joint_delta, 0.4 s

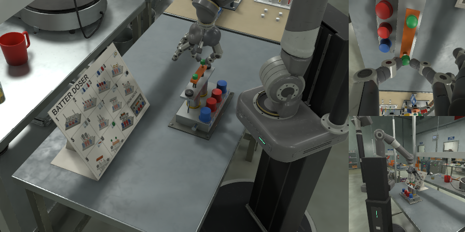R joints 19 -10 -45 139 -40 51 -14, 148 -338 1043, -12 -19 -97, 72 -69 5, 14, tips 0 -22 176, 30 100 174, 0 15 178, -30 100 174. Torso joints 774. Base. Camera 858 810 2017, -34 -64 -69, -90 44 3

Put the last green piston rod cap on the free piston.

R500502501502501495504486t500503499i500508496m500495499r500508496 B500500500
